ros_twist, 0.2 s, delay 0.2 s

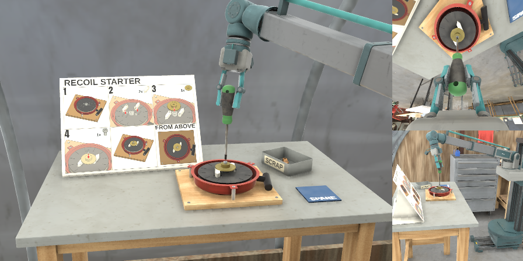R 859 468 1105, -23 19 -95, -58 -82 -2, 32. Camera -147 705 1341, 95 -14 -29, -15 -99 1

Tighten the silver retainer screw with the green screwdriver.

twist: {linear: {x: -0.003, y: -0.001, z: -0.001}, angular: {x: 0.00, y: -0.01, z: 0.06}}
gripper: {position: 0.000}
